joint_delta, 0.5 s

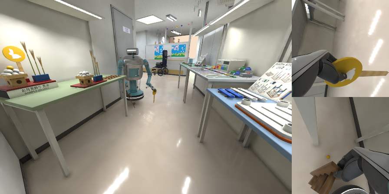R joints 9 13 -16 109 3 -92 107, 382 -199 362, -7 53 -85, 1 -85 -53, 6, tips 14 32 125, 21 52 125, 4 54 125. L joints -2 27 -24 101 -38 -73 68, 339 381 337, -22 43 -88, -87 -49 -2, 4, tips 15 -35 124, 21 -53 126, 5 -54 125. Torso joints 20. Base. Camera 2284 -385 1036, -89 26 -37, 29 96 -1

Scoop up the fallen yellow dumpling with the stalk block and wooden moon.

R389492569495606653602494t506535484i499479489m500490495 L500500500501500500500496t501485495i499510496m499505498
